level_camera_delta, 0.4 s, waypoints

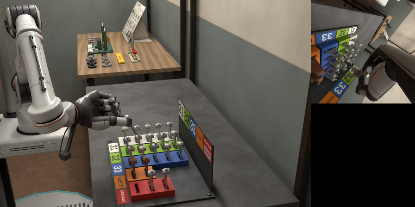R -89 487 1046, 94 21 26, -31 23 92, 8, tips 25 44 155, 25 84 157, 9 64 89, -14 61 80, -31 60 72. Base. Camera 665, -1 38 92, 100 2 0

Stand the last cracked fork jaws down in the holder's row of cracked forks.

R519497410508512525492t501512495i502490495m500499500r500500500l501499500 B500500500
